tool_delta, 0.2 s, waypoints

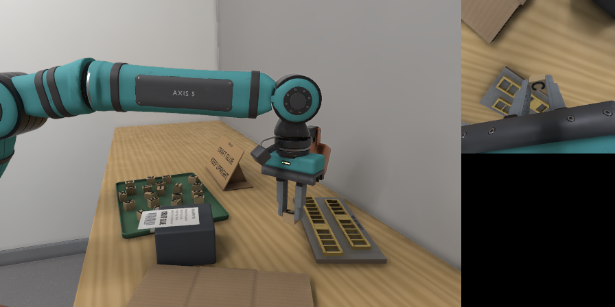R 114 289 601, 0 100 0, -78 0 63, 25. Base. Camera 1191, 0 27 96, 100 2 0

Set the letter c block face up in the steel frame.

R509439500500500433475 B500500500
